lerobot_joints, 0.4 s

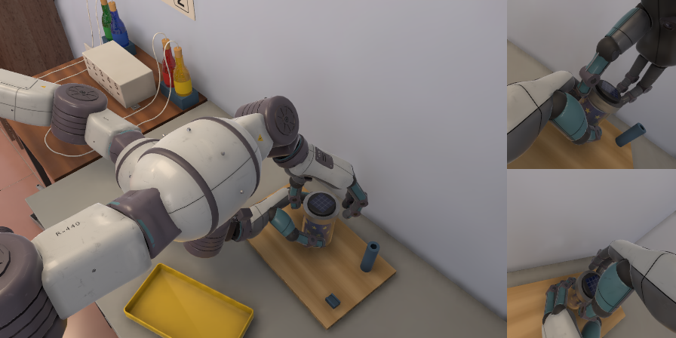R joints -39 129 70 85 65 -67 71, 923 -402 124, 0 0 -100, 87 -50 0, 83, tips 22 7 153, 34 109 155, 9 110 155. L joints 104 -17 -84 54 -4 -73 161, 923 -411 51, 71 -56 -43, -62 -79 1, 56, tips 22 -25 153, 30 -99 155, 6 -103 154. Torso joints 278. Camera 588 -840 809, 26 62 -74, 92 -39 0
{"right_j1.pos": -38.9, "right_j2.pos": 129.3, "right_j3.pos": 69.8, "right_j4.pos": 84.6, "right_j5.pos": 65.0, "right_j6.pos": -67.2, "right_j7.pos": 70.8, "right_grip.pos": 69, "right_thumb_x.pos": 21.5, "right_thumb_y.pos": 6.5, "right_thumb_z.pos": 153.1, "right_index_x.pos": 34.0, "right_index_y.pos": 109.4, "right_index_z.pos": 154.6, "right_middle_x.pos": 8.7, "right_middle_y.pos": 109.8, "right_middle_z.pos": 154.6, "left_j1.pos": 104.0, "left_j2.pos": -17.4, "left_j3.pos": -83.7, "left_j4.pos": 54.4, "left_j5.pos": -4.0, "left_j6.pos": -72.8, "left_j7.pos": 160.5, "left_grip.pos": 47, "left_thumb_x.pos": 22.0, "left_thumb_y.pos": -24.6, "left_thumb_z.pos": 153.0, "left_index_x.pos": 29.7, "left_index_y.pos": -99.4, "left_index_z.pos": 154.5, "left_middle_x.pos": 6.1, "left_middle_y.pos": -103.4, "left_middle_z.pos": 153.6, "t1.pos": 277.5}

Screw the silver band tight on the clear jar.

{"right_j1.pos": -35.1, "right_j2.pos": 125.9, "right_j3.pos": 63.7, "right_j4.pos": 81.0, "right_j5.pos": 88.4, "right_j6.pos": -46.0, "right_j7.pos": 25.1, "right_grip.pos": 70, "right_thumb_x.pos": 21.4, "right_thumb_y.pos": 5.8, "right_thumb_z.pos": 153.1, "right_index_x.pos": 34.0, "right_index_y.pos": 109.8, "right_index_z.pos": 154.6, "right_middle_x.pos": 9.5, "right_middle_y.pos": 110.2, "right_middle_z.pos": 154.6, "left_j1.pos": 104.0, "left_j2.pos": -17.5, "left_j3.pos": -83.7, "left_j4.pos": 54.2, "left_j5.pos": -4.0, "left_j6.pos": -72.8, "left_j7.pos": 160.5, "left_grip.pos": 35, "left_thumb_x.pos": 23.7, "left_thumb_y.pos": -47.3, "left_thumb_z.pos": 148.1, "left_index_x.pos": 29.8, "left_index_y.pos": -83.2, "left_index_z.pos": 152.7, "left_middle_x.pos": 6.4, "left_middle_y.pos": -95.4, "left_middle_z.pos": 152.4, "t1.pos": 277.2}
